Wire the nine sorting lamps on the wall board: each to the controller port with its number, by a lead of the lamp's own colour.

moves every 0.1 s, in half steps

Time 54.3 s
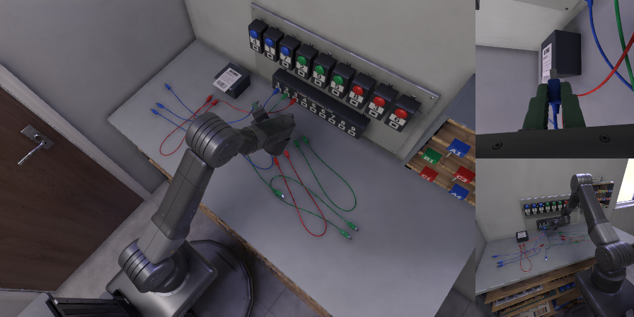C564 R484752425471533590535591478013e465656334

R612538469513528526500
R612540474517526525500
R610538487520524522500
R601534498522522521500
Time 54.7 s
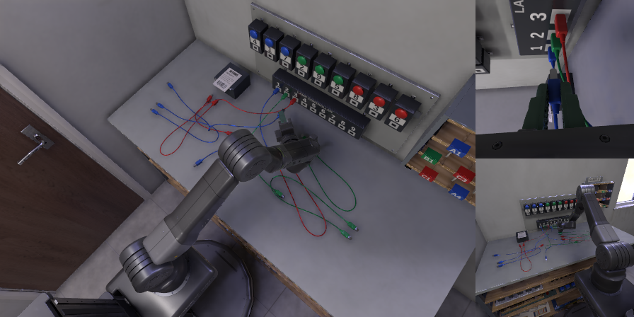C564 R512762419486516598511598485013e481672330

R580522511523516517500
R557510521524510511500
R530502516514506506500
hold
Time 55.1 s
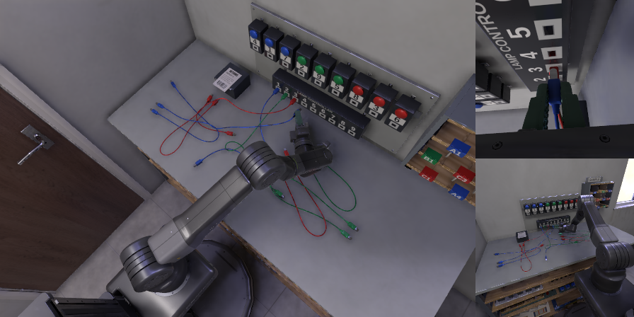C564 R526766422494500600500600500013e489686330

hold
hold
hold
hold
R496498501
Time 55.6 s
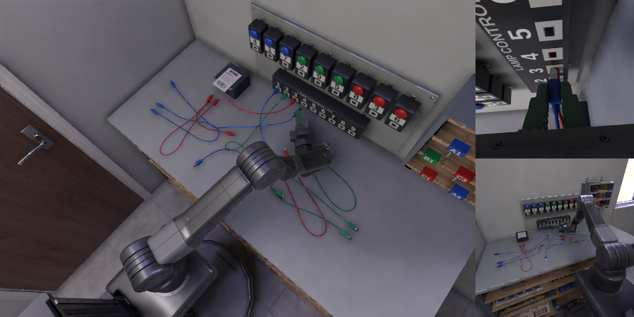C564 R526765422494500600500600500013e488686330

R494500503
hold
hold
hold
R508496512
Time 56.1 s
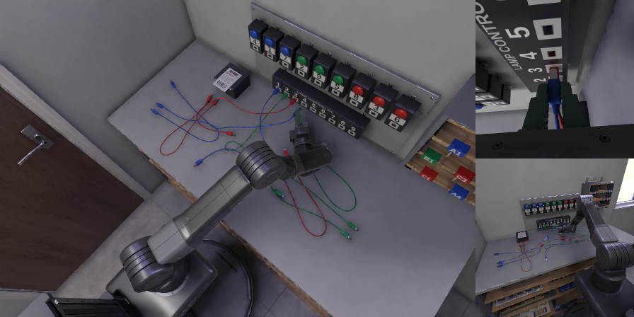C564 R526766423494500600500600500013e488686331

R517496522503502500500
R517498522
R512498513
R509498510
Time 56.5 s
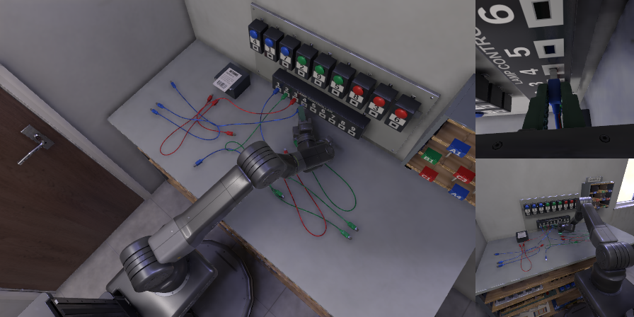C564 R529765427495499600500600501013e489690332

R511498512
R513498515
R513498518
R513498515
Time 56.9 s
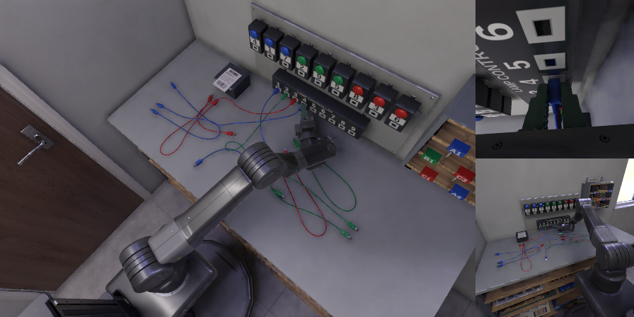C564 R531765430494499600500600501013e489692333

R509498513
hold
hold
R505498509
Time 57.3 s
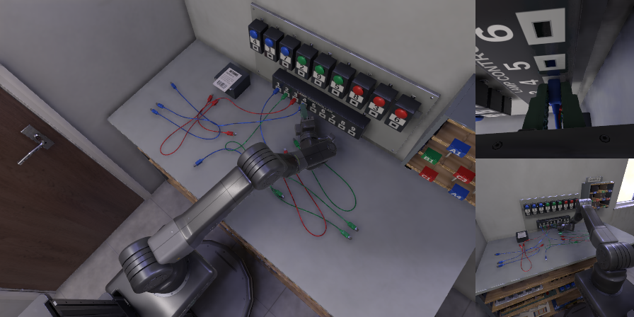C564 R531765430493499600500600501013e489693333

R501498504
R500498500
R497498497
hold
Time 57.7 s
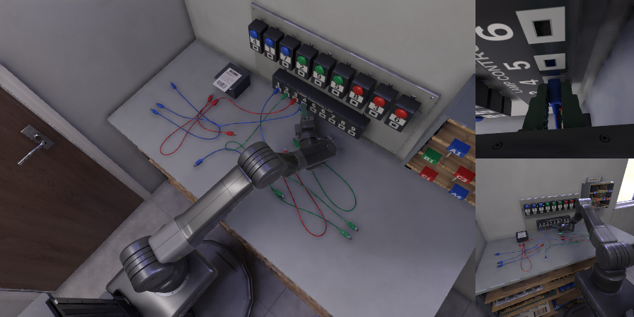C564 R531765430494499600500600501013e489692333

R496498498
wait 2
R496498498500500500517
R497498500
hold
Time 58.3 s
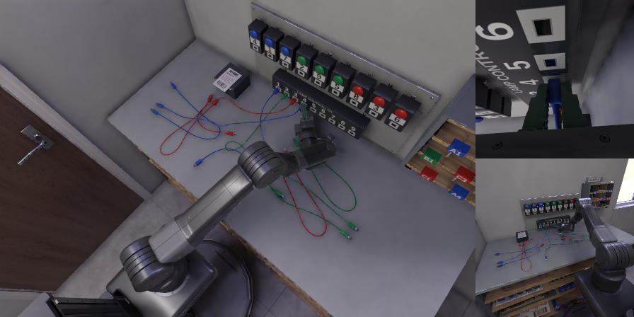C564 R531765430495499600500600501013e489691333

R497498494
R499498466
R502498436
R501498415498498491500
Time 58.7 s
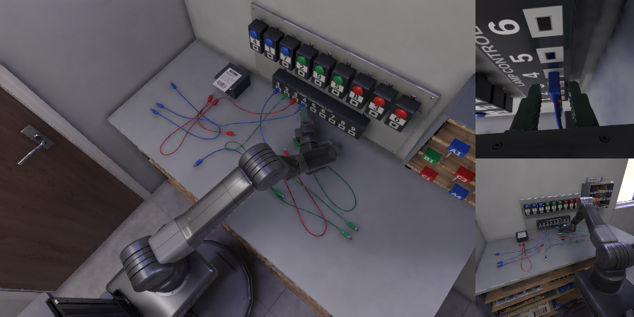C564 R531766423495499600500600501030e490689330

R497496413494494481500
R495494426492490467500
R497492443489486456500
R501492453490484450500
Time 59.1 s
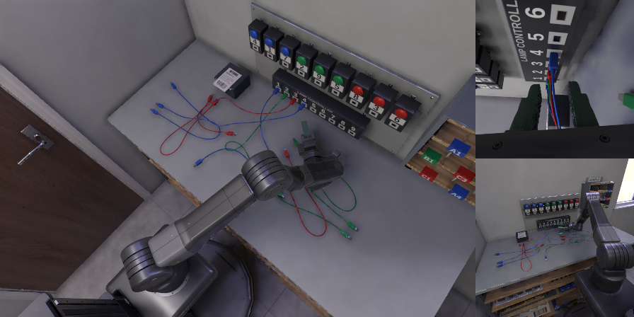C564 R531765406489507599523597495030e492682321

R504492456491482449500
R508492458491480449500
R512492462491480449500
R513494467491480449500
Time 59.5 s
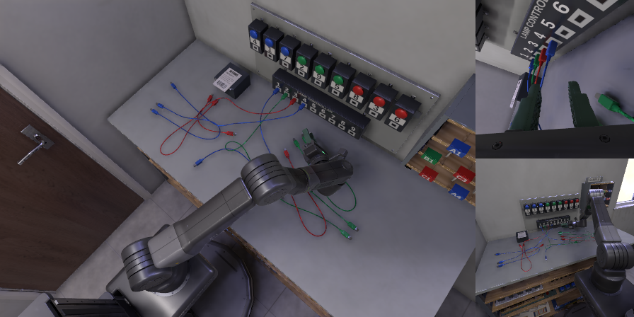C564 R533763397480520596559581495030e492677316

R514494468492480450500
R514496471492478450500
R515498475494476452500
R512500478492476453500
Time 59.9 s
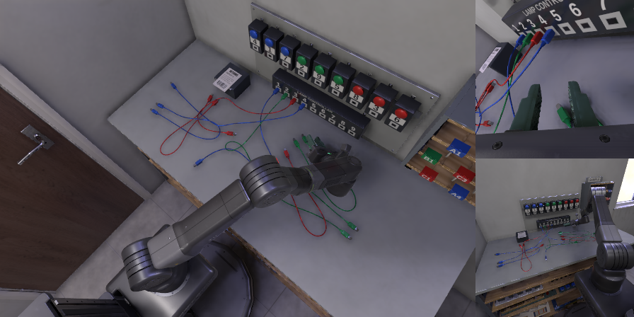C564 R537763391475533591585553504030e491674314

R511504482492474453500
R508506488494470454500
R505510493492470456500
R500514497493470460500
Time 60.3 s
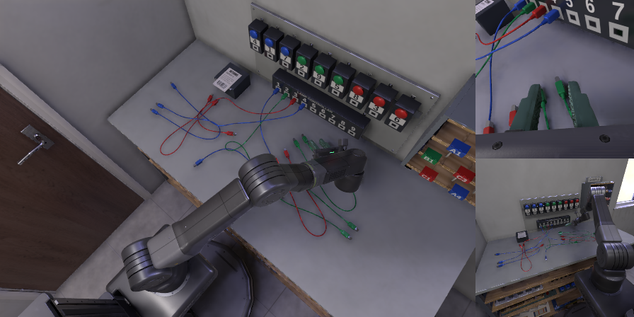C564 R540765388470548583595521522030e490673315

R496514501495470464500
R496516504494474470500
R495512507494480478500
R496506504498490489500
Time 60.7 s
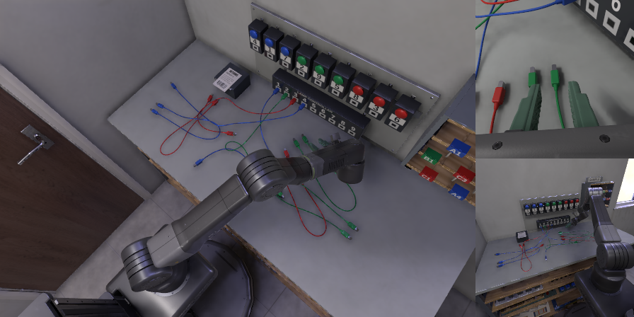C564 R539768388467558574592501540030e489675319

R496500501
hold
hold
R481524533500500500496
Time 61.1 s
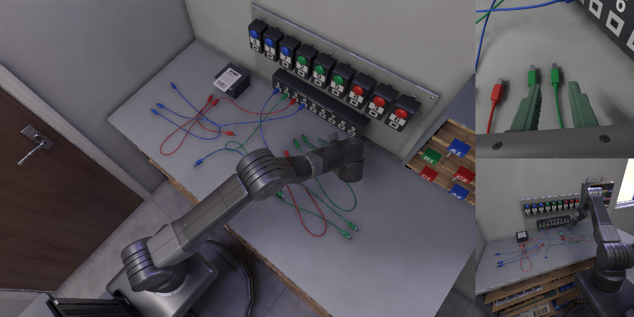C564 R539768388467559574591500541030e489675319

R467548565
R466556566500502500500
R478548544
R486538523500502500500
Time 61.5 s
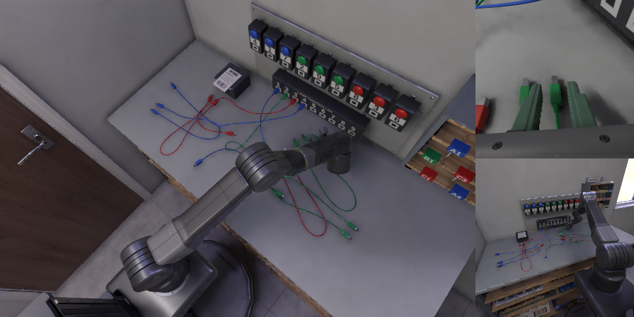C564 R534778400467559574591500541027e488682327

R491528511
R496520504
R497512500
R497506500
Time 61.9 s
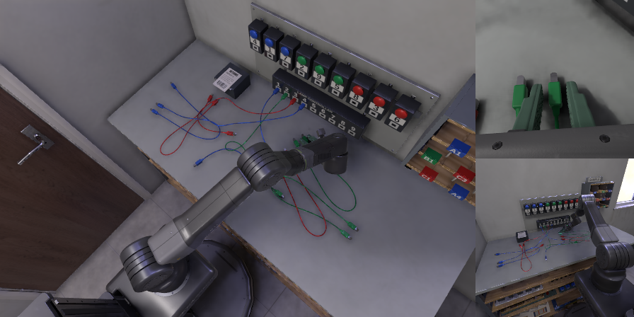C564 R533785402467559574592500540026e489686329

hold
hold
R497498500500500500474
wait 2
R499498499
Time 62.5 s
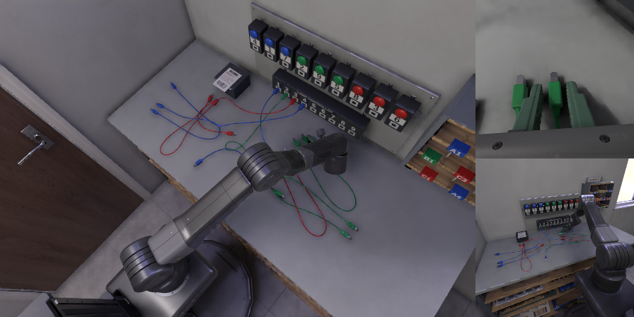C564 R532785403467559574592500540026e489686329

hold
hold
hold
hold
R500462494
